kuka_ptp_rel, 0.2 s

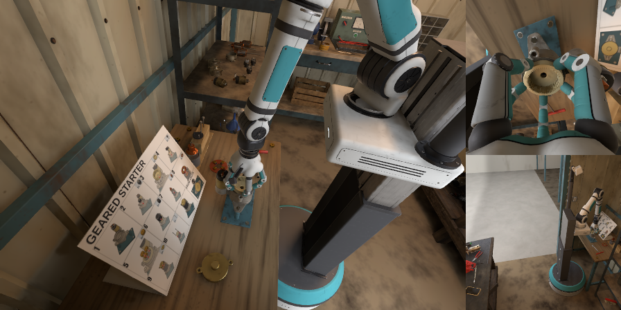R joints -33 38 131 -1 12 98, 370 198 915, 0 -1 -100, 42 -91 0, 65, tips 0 -40 146, 38 -12 146, 24 33 146, -24 33 146, -39 -12 146. Torso joints 832. Camera 325 665 1498, 14 -70 -70, -96 -27 8

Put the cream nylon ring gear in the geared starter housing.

PTP_REL {A1 -0.02, A2 0.75, A3 -0.31, A4 -0.01, A5 -0.42, A6 0.03}
GRIP(50.4)
